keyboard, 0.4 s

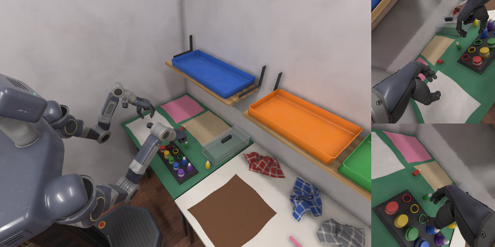R -93 800 668, 0 100 0, 58 0 81, 42, tips 14 18 124, 23 75 126, 6 75 125, -10 40 66, -21 40 59. L -278 743 846, 0 100 0, -97 0 -25, 33, tips 15 -22 124, 24 -70 125, 6 -70 125, -10 -40 66, -21 -39 60. Base. Camera 915, -4 69 72, 100 6 0

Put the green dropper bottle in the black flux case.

R> d23 w32 q6
